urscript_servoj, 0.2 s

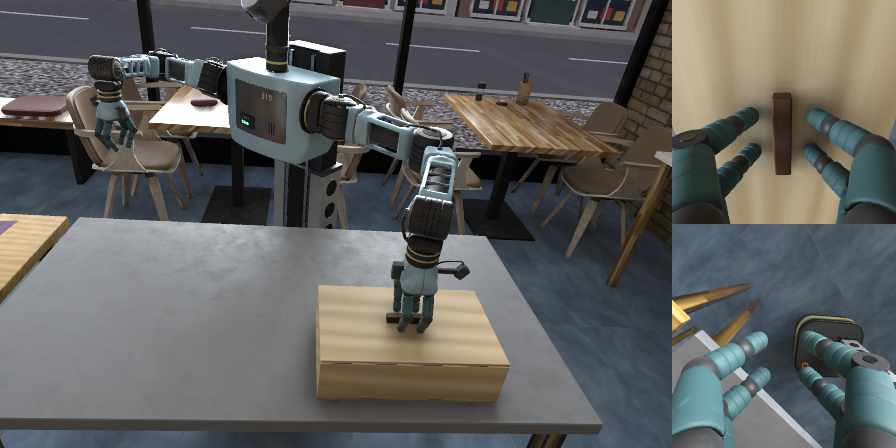R joints 114 99 -105 129 -87 99 26, 331 -380 160, 0 0 -100, -100 -9 0, 27, tips 18 -21 131, 19 21 131, -19 21 131, -19 -21 131. L joints 95 92 -96 71 -90 89 17, 361 648 115, 0 0 -100, 78 62 0, 40, tips 18 27 131, 19 -29 131, -19 -29 131, -19 26 131. Torso joints 656. Base. Camera 1020 904 704, -72 -49 -50, -60 80 8
servoj([1.9944, 1.7242, -1.8379, 2.2558, -1.5214, 1.7315, 0.4572]) # right
rq_move(194) # right
set_thumb([0.018, -0.021, 0.131]) # right
set_index([0.019, 0.021, 0.131]) # right
set_middle([-0.019, 0.021, 0.131]) # right
set_ring([-0.019, -0.021, 0.131]) # right
servoj([1.6555, 1.6085, -1.6770, 1.2329, -1.5635, 1.5512, 0.2986]) # left
rq_move(164) # left
set_thumb([0.018, 0.027, 0.131]) # left
set_index([0.019, -0.029, 0.131]) # left
set_middle([-0.019, -0.029, 0.131]) # left
set_ring([-0.019, 0.026, 0.131]) # left
set_torso([0.656])
set_base([0.000, 0.000, 0.0000])

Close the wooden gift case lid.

servoj([1.9946, 1.7232, -1.8378, 2.2555, -1.5209, 1.7318, 0.4579]) # right
set_thumb([0.018, -0.022, 0.130]) # right
set_index([0.019, 0.022, 0.131]) # right
set_middle([-0.019, 0.022, 0.131]) # right
servoj([1.6545, 1.6078, -1.6781, 1.2313, -1.5622, 1.5491, 0.2977]) # left
rq_move(222) # left
set_thumb([0.018, 0.013, 0.128]) # left
set_index([0.019, -0.008, 0.126]) # left
set_middle([-0.019, -0.007, 0.126]) # left
set_ring([-0.019, 0.006, 0.126]) # left
set_base([0.000, 0.000, -0.0002])
